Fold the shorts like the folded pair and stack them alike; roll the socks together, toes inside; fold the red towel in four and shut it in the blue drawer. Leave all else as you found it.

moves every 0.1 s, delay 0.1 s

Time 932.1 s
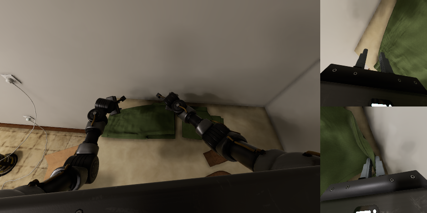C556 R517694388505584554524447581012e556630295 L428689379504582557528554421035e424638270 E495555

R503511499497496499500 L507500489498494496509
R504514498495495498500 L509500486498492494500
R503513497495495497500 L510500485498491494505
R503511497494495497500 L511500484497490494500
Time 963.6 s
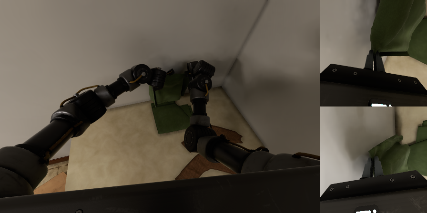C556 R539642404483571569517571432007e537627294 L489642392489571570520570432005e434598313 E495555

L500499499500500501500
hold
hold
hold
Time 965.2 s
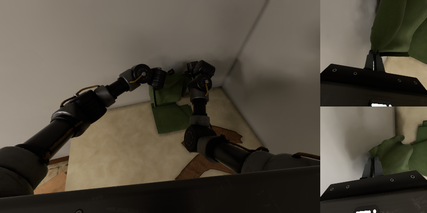C556 R539642404483571569517571432007e537627294 L489642392489571570519570432005e435598312 E495555

hold
hold
hold
hold
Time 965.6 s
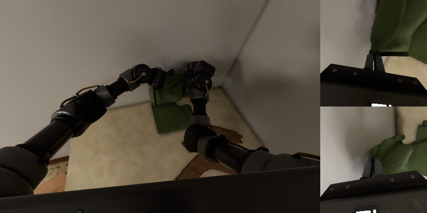C556 R539642404483571569517571432007e537627294 L489642392489571570519570432005e435598312 E495555

hold
hold
hold
hold
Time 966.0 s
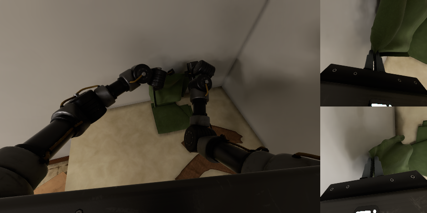C556 R539642404483571569517571432007e537627294 L489642392489571570519570432005e435598312 E495555

hold
hold
hold
hold
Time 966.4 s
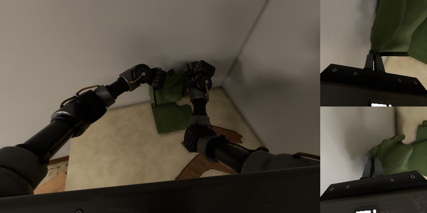C556 R539642404483571569517571432007e537627294 L489642392489571570519570432005e435598312 E495555

hold
hold
hold
R500500500500502497500 L499501500500500501500
R500502500501503494500 L499502500499500501500
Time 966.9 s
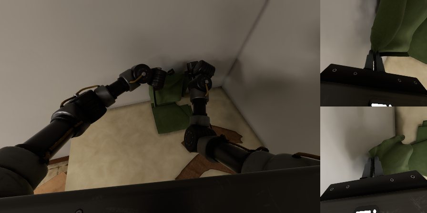C556 R539642404483571569517571432007e537627294 L489642392489571570519570432005e435598312 E495555

R499504500501504492500 L498503500498500502500
R499503500501504491500 L498503499498499502500
R498503500501504489500 L498504499498499502500e504497502
R498504500501505489500 L497504500498499502500
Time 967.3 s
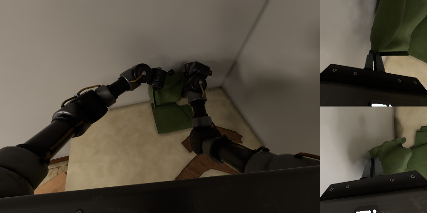C556 R539643405495571570522569431007e544629294 L489643392487572568519569430005e436598312 E495555

R499503500502505489500 L497503500498499502500
R499503500501504490500 L497503500498499502500
R499503499501504491500 L498503500
R500501500501504492500 L498502500499500502500
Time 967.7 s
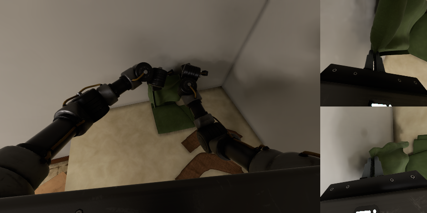C556 R538645405512570571529566430007e551627298 L488645392485574566518567428005e438597313 E495555

R500500499501502495500
hold
hold
hold
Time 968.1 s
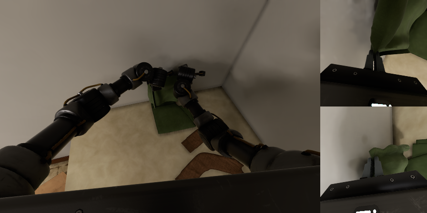C556 R538645405518568571531565430007e552627299 L487645392484574565517567428005e438597313 E495555

R500500500
hold
hold
hold
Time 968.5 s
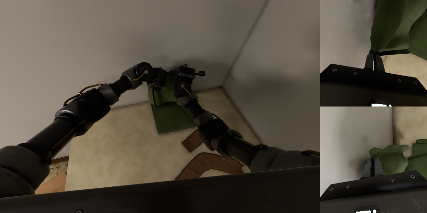C556 R538646405518568571531565430007e552626299 L487645392484574565517567428005e438597313 E495555

hold
hold
hold
hold
hold
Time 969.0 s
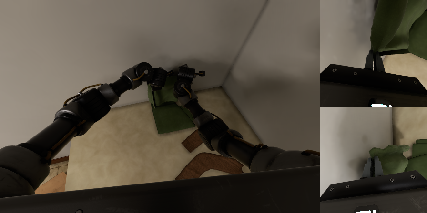C556 R538646405517568571531565430007e552627299 L487645392484574565517567428005e438597313 E495555

hold
hold
R497500507 L495500506501500500500
R493501513501500501500 L492502513502500501500
R491503516502499502500 L490504516503500501500
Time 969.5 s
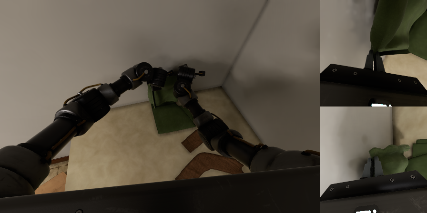C556 R537646407517568571530565431007e549625300 L486645394484574566517568429005e437595314 E495555

R492506513 L492505514503500501500
R495506508501499501500 L494506508
R497507502501499501500 L497507503502500501500
R500512498501500501500 L499512498
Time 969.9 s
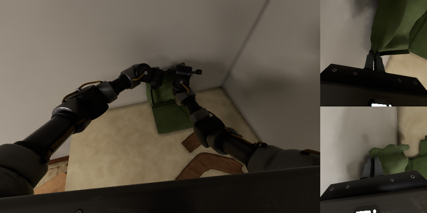C556 R535648411515567572530567432007e547624301 L484648399483572568517570431005e437594314 E495555

R501517495 L500517495
R502521493 L501521493
R503522491 L502522491
R503518490 L502519489
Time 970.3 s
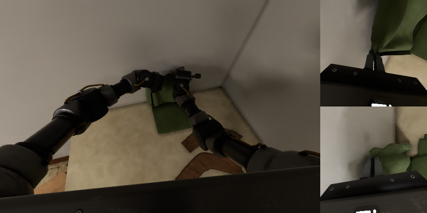C556 R535655410515567573529567432007e546626298 L484654398483571569517571431005e437596313 E495555

R504514487 L503515487
R505510484e509511486 L504510484
R506507481 L506507481
R508505479 L507504479
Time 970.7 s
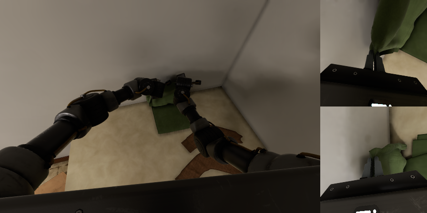C556 R536661405514567573529568432007e548631292 L485661392483571569517571431005e437600311 E495555

R508504477 L508504477
R509504476 L508504476
R509504477 L508504477
R509505479 L508505478
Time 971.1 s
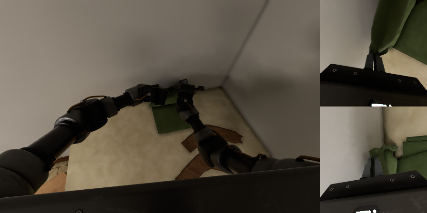C556 R539663395514567573529568432007e552636284 L489663383483571569517571431005e435605308 E495555

R507505481 L507505480
R507506482501500500500 L506506482
R507506483 L506506484501500501500
R507506484 L506506485
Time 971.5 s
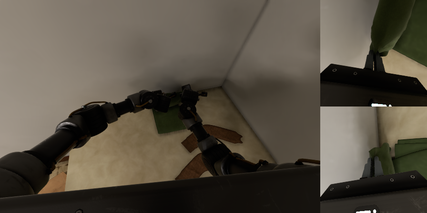C556 R543666386514566573530568433007e556641274 L492666374483570569517571432005e435610305 E495555

R506506486501500500500e510506486 L506506485
R506506486 L505507486
R506506487 L505506487
R505506488 L505506487
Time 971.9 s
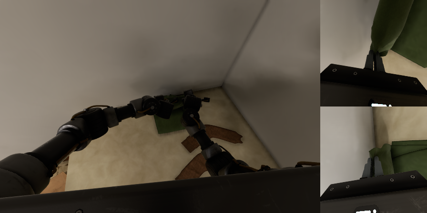C556 R545668381514566574530569434007e559643270 L494668368483570569516571432005e435611304 E495555

R505506489501500501500 L504506488501500500500
R503503493 L502504492
R501501497500500500500
hold
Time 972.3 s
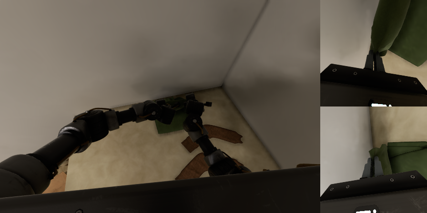C556 R547670377513565575529569434007e560645265 L496670364483569570517572433005e435613303 E495555

R500500500
hold
L500499500500500501500
hold
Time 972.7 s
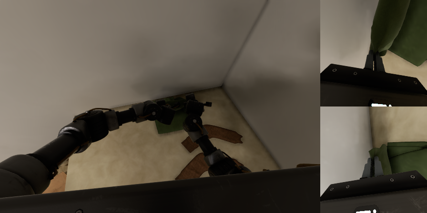C556 R547671376513566574529569434007e560645265 L496671364483569570517572433005e435613302 E495555

hold
hold
hold
R502503495 L501503495
R503507490 L503507489
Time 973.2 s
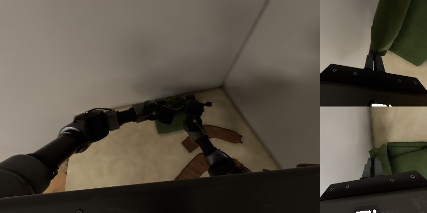C556 R547671376513566574529569434007e560645265 L496671364483569570516572433005e436613302 E495555

R504510486 L504510486
R505509486 L504510486501500501500
R505511486500500501500 L504511486
R505513487 L504513486
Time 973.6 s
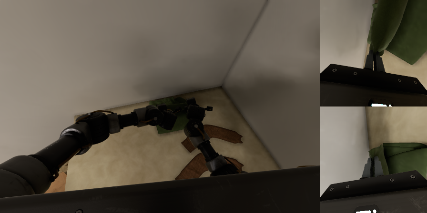C556 R548675371513566574529569434007e562646260 L497675359482569571516573433005e437614301 E495555

R505515486 L504514486
R504515485501499500500 L504515485501500500500
R504517485 L503517485
R504518485501500501500 L503519485
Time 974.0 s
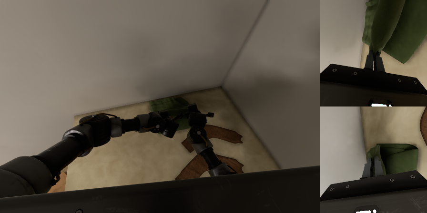C556 R550681365512565575529570434007e564647253 L499681353483568571516573434005e438616300 E495555

R504519486 L503520486501500501500
R504520487501500500500 L503520487
R503521488501499500500e507500489 L503520489
R503520490e507500491 L502520490
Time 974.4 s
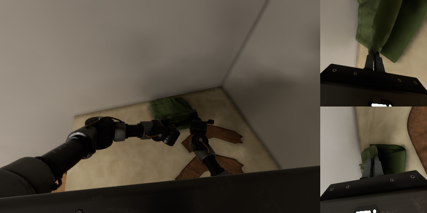C556 R552690359511564576529571435007e566648245 L501690347482567572516574435005e443618298 E495555

R502519491501500501500e505500492 L502519490501500501500
R502518492502500501500 L502518491
R501517493502499501500 L501516494502500500500
R502516494502499501500 L501515495502500500500
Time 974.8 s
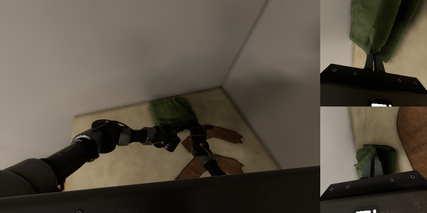C556 R552697356510563577528572437007e567648242 L501697344482566573516575436005e446619296 E495555

R501515495 L501515495
R501514496501500501500 L501514496501500501500
R500508498501500501500 L500509497
hold
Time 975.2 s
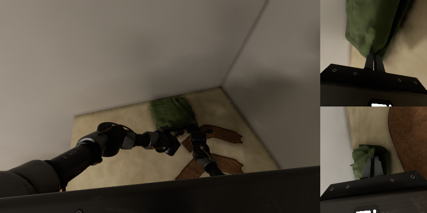C556 R553703355509561578528574439007e568648241 L502703342481564575515577438005e451621293 E495555

hold
hold
hold
hold
R502502496502500500500 L501502496502500501508
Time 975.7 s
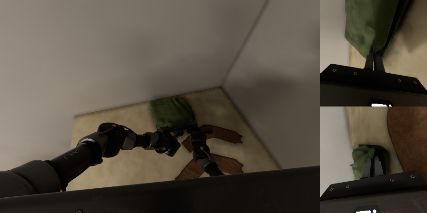C556 R553703354509561579528574439007e568648240 L502703342482564575515577438005e451621293 E495555

R502502492503500500515 L502503494503500501517
R502500495 L502500496
R500496501501500499530 L500495502501500500523
R499494504 L499494503
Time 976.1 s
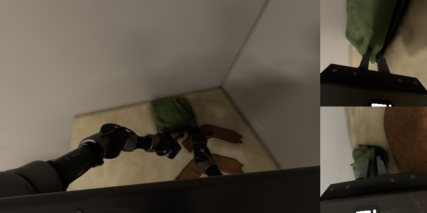C556 R553703353509559580528576441026e568648239 L502703341481562577515579440028e453621292 E495555

R499495500500500500506 L500495501500500500503
R502496490 L503496490
R505497479 L506497479
R507497474 L507497473
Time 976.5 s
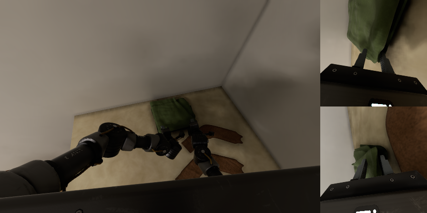C556 R554702350509559580528576441039e569648236 L503702338481562577515579440038e452621292 E495555

R507496475499499501500 L506496475499500500500
R507494479498499502500 L504494478498500499500
R506491484497499503500 L502491483497500499500
R505488487497498503500e517496487 L501488486497500499500
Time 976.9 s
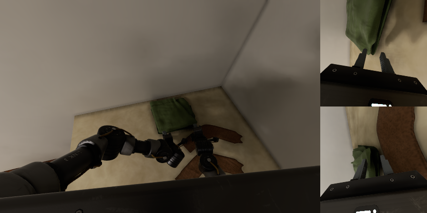C556 R556699341507560579527576440039e572647227 L505699329482563576515578439038e450623291 E495555

R504485489497498503500e518496490 L500486488497500500500
R504484490498499503500 L500484489498500500500
R503485492498499503500 L499485491498500500500
R501491495 L499491495
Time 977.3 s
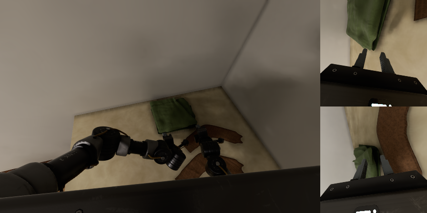C556 R558693336502564577525574438039e579645222 L505693323482566573515575436038e445624291 E495555

L499497499
hold
hold
hold
